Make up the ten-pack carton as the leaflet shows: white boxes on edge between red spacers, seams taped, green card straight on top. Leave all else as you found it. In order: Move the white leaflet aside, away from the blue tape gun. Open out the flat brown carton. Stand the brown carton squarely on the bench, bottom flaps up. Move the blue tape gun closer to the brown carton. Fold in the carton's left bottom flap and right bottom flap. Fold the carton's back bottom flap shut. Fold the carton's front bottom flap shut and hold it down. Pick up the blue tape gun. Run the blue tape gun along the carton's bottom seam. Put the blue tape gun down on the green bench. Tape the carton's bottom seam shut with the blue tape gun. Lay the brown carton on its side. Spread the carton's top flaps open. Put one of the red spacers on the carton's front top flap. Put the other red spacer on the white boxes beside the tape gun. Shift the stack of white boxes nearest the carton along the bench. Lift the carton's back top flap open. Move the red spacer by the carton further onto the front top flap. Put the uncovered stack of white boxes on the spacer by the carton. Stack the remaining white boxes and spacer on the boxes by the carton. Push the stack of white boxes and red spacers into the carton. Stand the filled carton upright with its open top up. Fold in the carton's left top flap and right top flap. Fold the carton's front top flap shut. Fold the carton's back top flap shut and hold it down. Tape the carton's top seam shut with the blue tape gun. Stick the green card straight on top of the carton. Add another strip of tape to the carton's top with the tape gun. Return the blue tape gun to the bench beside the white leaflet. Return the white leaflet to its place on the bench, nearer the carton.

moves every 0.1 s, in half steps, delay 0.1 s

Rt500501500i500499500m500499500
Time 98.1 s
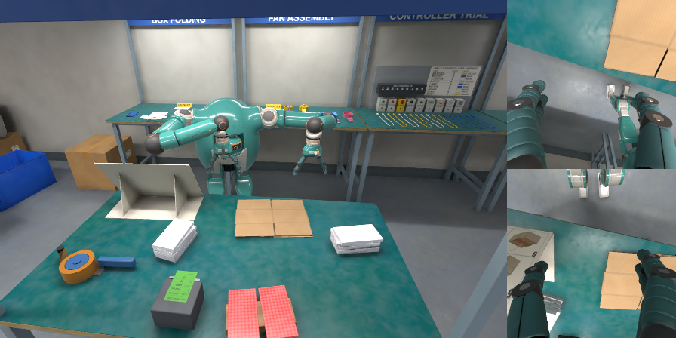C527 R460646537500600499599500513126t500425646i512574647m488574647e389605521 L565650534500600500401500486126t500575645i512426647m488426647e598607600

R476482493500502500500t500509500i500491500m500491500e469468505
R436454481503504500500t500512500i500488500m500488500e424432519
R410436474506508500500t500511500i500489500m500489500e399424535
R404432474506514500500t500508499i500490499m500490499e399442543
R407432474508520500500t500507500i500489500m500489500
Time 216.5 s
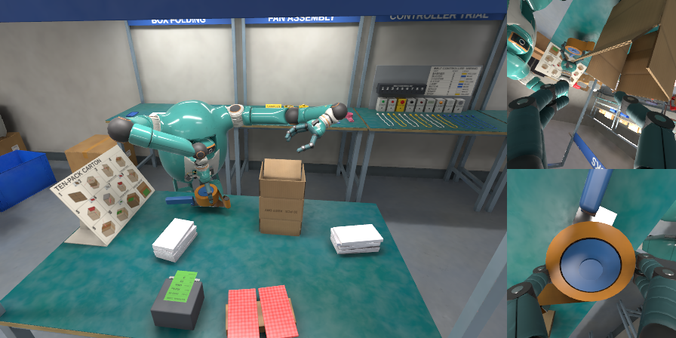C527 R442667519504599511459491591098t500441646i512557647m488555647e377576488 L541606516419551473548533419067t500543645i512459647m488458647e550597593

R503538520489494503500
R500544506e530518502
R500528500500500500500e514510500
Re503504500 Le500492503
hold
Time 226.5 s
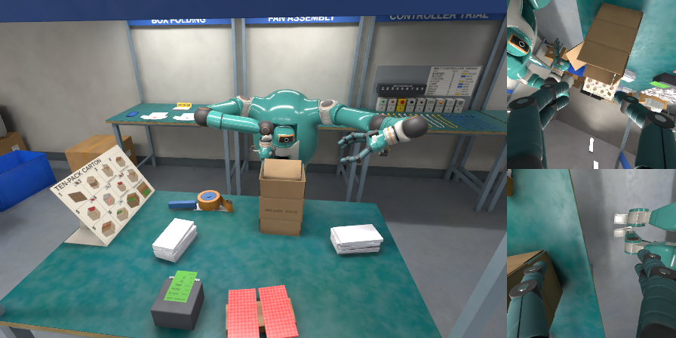C527 R512655544501600499526500597126t500425645i512574647m488574647e438587559 L579598473421551534482533407067t500543645i512459647m488458647e633589525

B499525481
B500523482
B500521483
B499520485
B499518487
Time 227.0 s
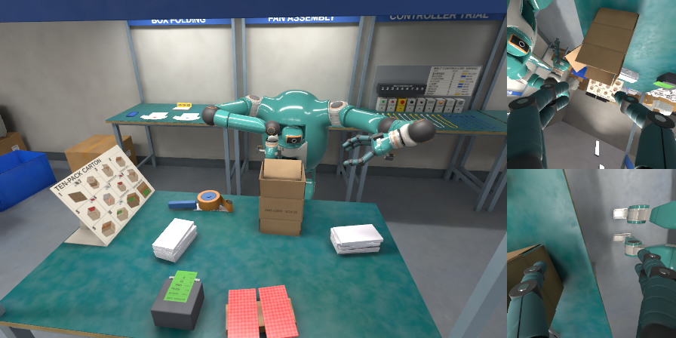C527 R519655543501600499533500594126t500425645i512574647m488574647e446587564 L581598467424551539475533409067t500543645i512459647m488458647e638589516

B500516488
B500514489
B500512491
B499510493
B499507494
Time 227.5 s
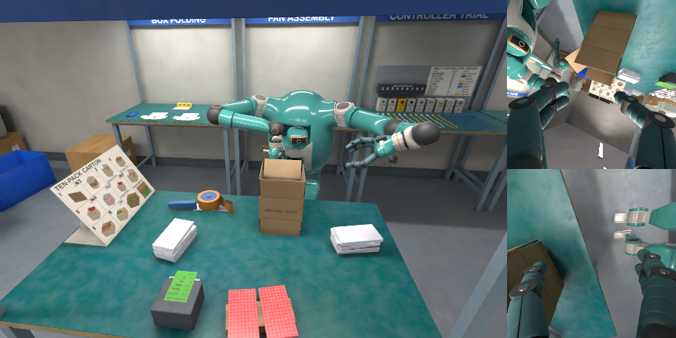C527 R523655542501600499537500593126t500425645i512574647m488574647e451587566 L582598464425551542472533410067t500543645i512459647m488458647e641589510

B500505496
B500503497
hold
hold
R496494501501504499500t500501500i500499500m500499500 L496504501499500499500t500501500i500499500m500499500
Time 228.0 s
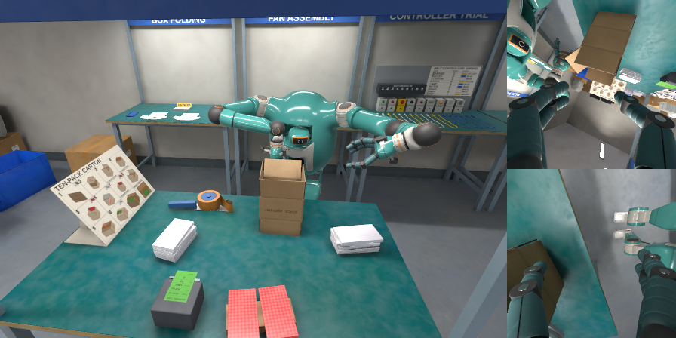C527 R524655543501600499538500593126t500425645i512574647m488574647e453587567 L582598463426551543471533410067t500543645i512459647m488458647e642589508

R473464496511522497500t500510500i500491500m500491500 L475532503489496491500t500506500i500493500m500494500
R452434488520542494500t500513500i500488500m500488500 L449560505479492484500
R452420480523552494500t500512500i500489500m500489500 L439570507473492481500
R462420473525554494500t500508500i500489500m500490500 L439572507472492480500
R476424459525552494500t500506500i500489500m500489500 L441574505472492480500
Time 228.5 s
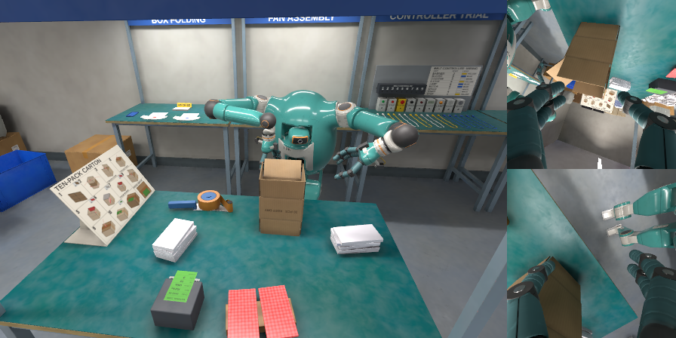C527 R515640540507599513565486575106t500438646i512562647m488561647e448582573 L571611464431566530478521405078t500548645i512453647m488453647e646592509

R489430446524552493500t500505500i500489500m500489500 L441574505472492480500
R499438439524552493500t500506500i500489500m500490500 L439572504473492481500
R502444436525552494500t500507500i500489500m500490500 L443566505475492483500
R500452438525554494500t500508500i500489500m500489500 L465542504485494490500
R496458442523554494500t500508500i500488500m500489500 L490512501494498497500
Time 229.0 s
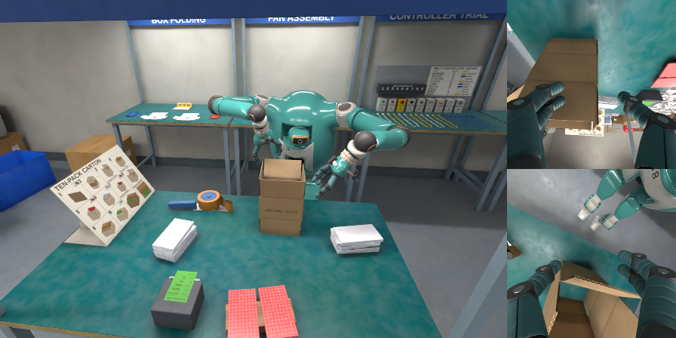C527 R513622525525592529590467528081t500447646i512545647m488546647e454576569 L555631465443582507486500401079t500548645i512453647m488453647e645596509

R492466449523552494500t500508500i500488500m500489500 L500500500
R486474455524552493500t500508500i500488500m500488500
R480482463524554493500t500509500i500488500m500488500
R478486469523554494500t500509500i500487500m500487500
R473488470523552494500t500512500i500487500m500487500
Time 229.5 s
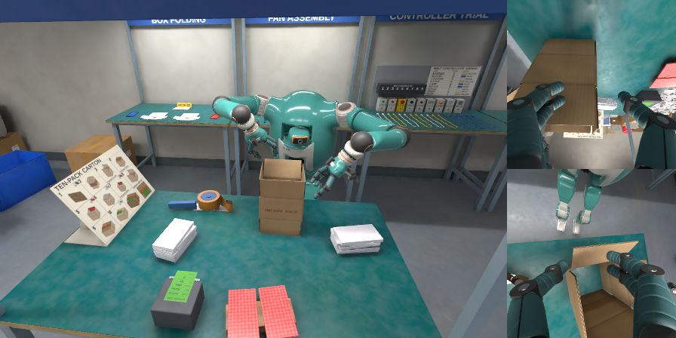C527 R510614512546583531588461472052t500459646i512528647m488529647e459576564 L555631465443582506487499401079t500548645i512453647m488453647e644596509

R470492473524552493500t500512500i500489500m500487500
R468498473524552493500t500512500i500494500m500493500
R462504470524552493500t500513499i500496499m500495499
R458512471524554493500t500513499
R456518470524554493500t500505498i500494498m500494498
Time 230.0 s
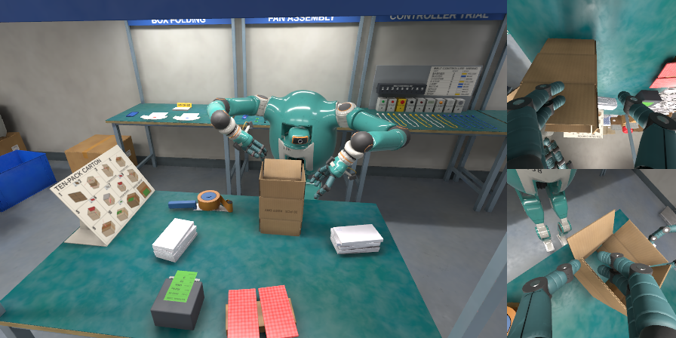C527 R502613504565573521559469426021t500477646i512516647m488516647e457578565 L555631465443582506487499401079t500548645i512453647m488453647e644596509

R459526470524552493500t500502500i500499500m500499500
R466534469523550494500t500503499i500498499m500498499
R478538472521546496500t500511497i500494498m500493498
R487538476518542496500t500499500i500501500m500501500e484508513
R494540477517538494500t500504499i500496499m500497499e493482510
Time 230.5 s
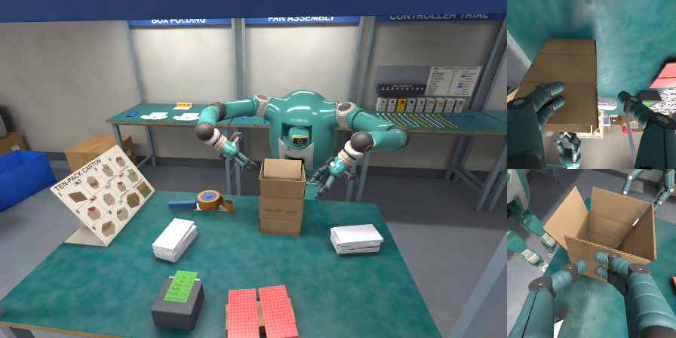C527 R493621495575566503516486402006t500487643i512511645m488510645e452584568 L555631465443582506487499401079t500548645i512453647m488453647e644596509

R497542477516536496500t500497503i500504502m500505502e503462503
R500542477516536496500t500499502e510460499
R500526486510524499500e507474499
R499510496e504488499
hold
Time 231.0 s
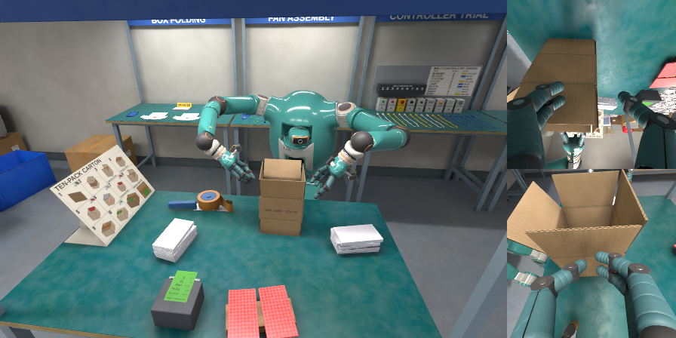C527 R493630490576564489487499401012t500485646i512514647m488514647e453577569 L555631465443582506487499401079t500548645i512453647m488453647e644596509

R500498500500500500500
hold
R508500500 L490500501
R518502499500502500500e506488497 L480500503501502499500
R521504499501502501500e509484497 L477500503503502500500
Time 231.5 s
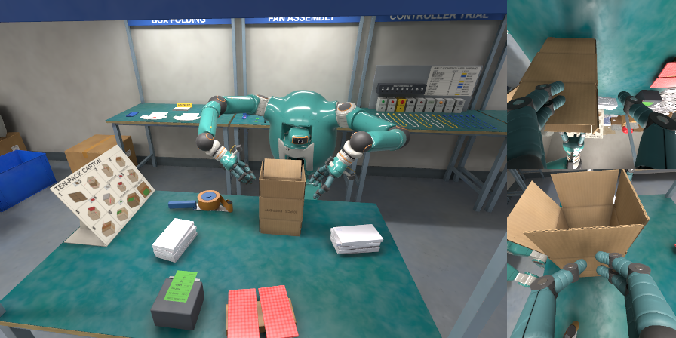C527 R494630490576564489487499401012t500485646i512514647m488514647e453576569 L554631465443582507487499401079t500548645i512453647m488453647e644596508

R520502500503502500500e509486497 L479502501501502501500
R514502500e507490499 L486502503
hold
L500500500
R500502500i500501500
hold
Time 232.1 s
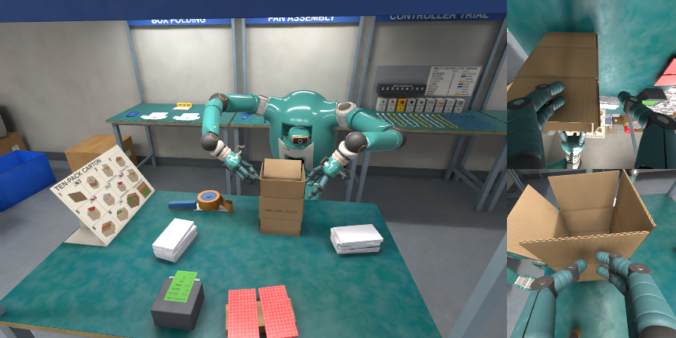C527 R497631490576564489486500401012t500485646i512514647m488514647e455573568 L550631466443582508485500401079t500548645i512453647m488453647e640597507

hold
R503500500 L497500500
R506500500 L494498500500500497500
R510500499 L490498501500500494500
R513498499 L487498501499500496500
R513498499499500499500 L487498501499500496500
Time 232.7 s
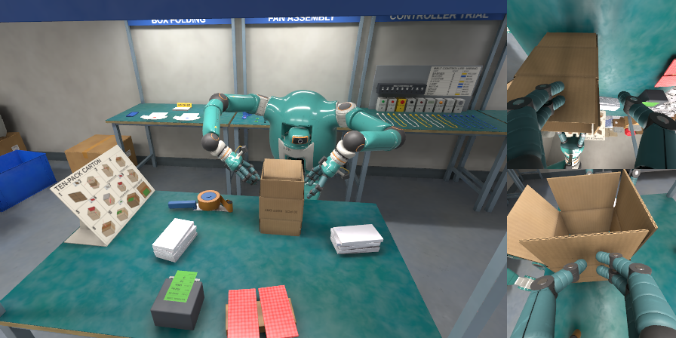C527 R499631490576564489485500401012t500485646i512514646m488514647e455573568 L548631466445583508485500401079t500548645i512453647m488452647e638596507

R513498499 L487496501499500496500
R513498499500500497500 L487496501500498497500
Ri500502501
R508500500
hold
